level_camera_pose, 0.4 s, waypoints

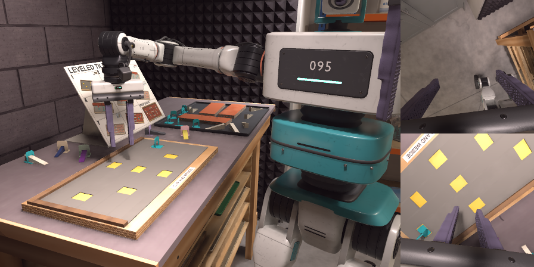R -218 288 832, 0 100 1, -94 0 -35, 38. L 259 84 302, 0 100 0, -75 0 66, 128. Base. Camera 1277, 0 31 95, 100 1 0
R446572458500600501406500465038 L565521325500600500425500566128 B500500500

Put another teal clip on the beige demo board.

R445572458500600500406500465038 L564521325500600500425500566128 B521498406
